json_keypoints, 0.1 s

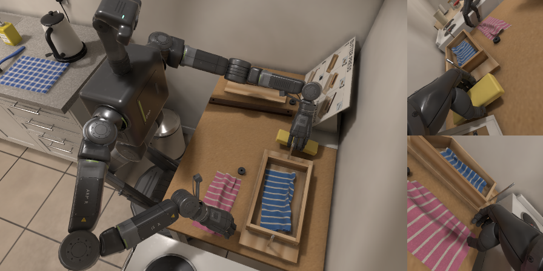R 421 -272 42, 0 0 -100, 99 15 0, 34, tips 15 22 124, 21 71 125, 4 71 126, -13 72 122, -28 74 109. L 601 152 56, 0 0 -100, 5 100 0, 51, tips 15 -10 124, 21 -75 125, 4 -75 125, -13 -75 121, -28 -88 110. Base. Camera 533 -576 1045, -24 53 -81, 94 33 -6
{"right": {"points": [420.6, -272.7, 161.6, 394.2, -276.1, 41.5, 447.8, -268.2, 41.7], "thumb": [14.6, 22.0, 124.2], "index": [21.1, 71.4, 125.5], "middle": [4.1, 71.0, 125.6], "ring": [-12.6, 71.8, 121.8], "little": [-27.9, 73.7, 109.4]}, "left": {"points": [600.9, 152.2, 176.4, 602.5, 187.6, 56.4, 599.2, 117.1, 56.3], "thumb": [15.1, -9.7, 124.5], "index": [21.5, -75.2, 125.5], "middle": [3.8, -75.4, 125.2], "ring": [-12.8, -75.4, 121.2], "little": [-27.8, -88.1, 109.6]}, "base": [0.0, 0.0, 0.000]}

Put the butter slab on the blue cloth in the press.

{"right": {"points": [420.0, -272.7, 161.8, 393.6, -276.1, 41.7, 447.3, -268.3, 41.9], "thumb": [14.7, 21.9, 124.3], "index": [21.1, 71.5, 125.5], "ring": [-12.6, 71.9, 121.8], "little": [-27.8, 73.9, 109.4]}, "left": {"points": [601.1, 149.7, 236.3, 602.4, 177.9, 116.4, 599.7, 121.9, 116.3], "thumb": [15.2, -24.3, 123.4], "index": [21.2, -67.0, 124.3], "middle": [3.9, -71.3, 125.0], "ring": [-12.7, -73.6, 120.9], "little": [-27.9, -89.2, 109.5]}}
